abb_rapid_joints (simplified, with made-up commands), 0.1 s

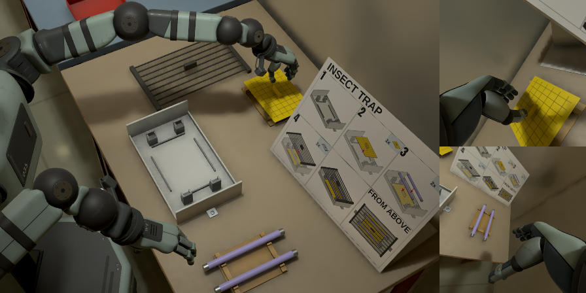R joints 157 52 56 119 73 -11 -27, 458 -253 248, 0 0 -100, 100 0 0, 81, tips 13 -10 103, 18 89 104, 3 90 105, -11 90 102. L joints 110 15 31 37 40 -24 -31, 724 324 101, 0 0 -100, -95 -31 0, 32, tips 13 -17 104, 18 -61 105, 3 -61 105, -10 -62 102. Torso joints 631. Base. Camera 564 -700 1204, 0 58 -81, 100 1 0
T_ROB_R: MoveAbsJ [157.0,51.9,56.1,118.9,73.0,-11.1,-26.6], v10, fine, tool0;
T_ROB_R: g_MoveTo 80.6;
T_ROB_R: Set_thumb [12.5,-10.3,103.3];
T_ROB_R: Set_index [17.8,89.0,104.3];
T_ROB_R: Set_middle [3.3,89.6,105.3];
T_ROB_R: Set_ring [-10.6,89.9,102.2];
T_ROB_L: MoveAbsJ [109.8,15.4,31.3,37.2,40.0,-24.3,-30.7], v10, fine, tool0;
T_ROB_L: g_MoveTo 31.7;
T_ROB_L: Set_thumb [12.6,-16.9,104.4];
T_ROB_L: Set_index [17.6,-61.1,105.5];
T_ROB_L: Set_middle [3.5,-61.4,104.9];
T_ROB_L: Set_ring [-10.4,-62.4,102.2];
Set_torso [630.9];
Set_base [0.0,0.0,0.0];

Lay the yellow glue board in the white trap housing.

T_ROB_R: MoveAbsJ [157.0,51.9,56.1,119.0,73.0,-11.2,-26.6], v10, fine, tool0;
T_ROB_L: MoveAbsJ [107.5,15.2,31.1,35.5,38.5,-23.9,-30.1], v150, fine, tool0;
T_ROB_L: g_MoveTo 32.0;
T_ROB_L: Set_thumb [12.8,-16.6,104.0];
T_ROB_L: Set_index [17.6,-61.2,105.5];
T_ROB_L: Set_middle [3.5,-62.1,105.3];
T_ROB_L: Set_ring [-10.4,-62.2,102.2];
Set_base [0.1,-0.2,0.0];
